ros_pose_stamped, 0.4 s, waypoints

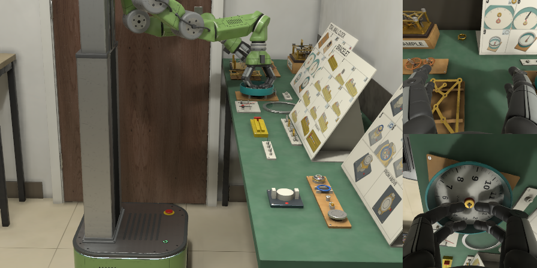R 493 -7 34, 4 -17 -98, 97 24 0, 14, tips 19 -15 131, 18 15 131, -18 14 130, -18 -14 130. L 500 269 95, 82 -3 -57, -4 -100 0, 126, tips 18 79 144, 18 -79 144, -18 -79 144, -18 79 144. Base. Camera 268 -2130 587, 0 94 -33, 100 0 2
right_pose: {position: {x: 0.4933, y: -0.0068, z: 0.0338}, orientation: {x: 0.612, y: 0.786, z: -0.055, w: 0.068}}
right_gripper: {position: 0.0142}
right_thumb: {thumb_x: 0.0185, thumb_y: -0.0148, thumb_z: 0.1308}
right_index: {index_x: 0.0184, index_y: 0.0154, index_z: 0.1307}
right_middle: {middle_x: -0.0184, middle_y: 0.0143, middle_z: 0.1301}
right_ring: {ring_x: -0.0184, ring_y: -0.0143, ring_z: 0.1301}
left_pose: {position: {x: 0.5004, y: 0.2686, z: 0.0951}, orientation: {x: 0.886, y: -0.017, z: 0.462, w: 0.010}}
left_gripper: {position: 0.1261}
left_thumb: {thumb_x: 0.0184, thumb_y: 0.0792, thumb_z: 0.1441}
left_index: {index_x: 0.0184, index_y: -0.0790, index_z: 0.1439}
left_middle: {middle_x: -0.0184, middle_y: -0.0791, middle_z: 0.1437}
left_ring: {ring_x: -0.0184, ring_y: 0.0792, ring_z: 0.1438}
base: {forward: 0.0000, left: 0.0000, turn_left: 0.000}

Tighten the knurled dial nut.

right_pose: {position: {x: 0.5057, y: 0.0041, z: 0.0332}, orientation: {x: 0.212, y: 0.974, z: -0.018, w: 0.083}}
right_thumb: {thumb_x: 0.0185, thumb_y: -0.0147, thumb_z: 0.1309}
right_index: {index_x: 0.0184, index_y: 0.0158, index_z: 0.1304}
right_ring: {ring_x: -0.0184, ring_y: -0.0140, ring_z: 0.1300}
left_pose: {position: {x: 0.5009, y: 0.2683, z: 0.0948}, orientation: {x: 0.887, y: -0.016, z: 0.462, w: 0.010}}
left_thumb: {thumb_x: 0.0184, thumb_y: 0.0785, thumb_z: 0.1440}
left_index: {index_x: 0.0184, index_y: -0.0793, index_z: 0.1438}
left_middle: {middle_x: -0.0184, middle_y: -0.0786, middle_z: 0.1436}
left_ring: {ring_x: -0.0184, ring_y: 0.0790, ring_z: 0.1434}
base: {forward: 0.0001, left: 0.0001, turn_left: 0.000}
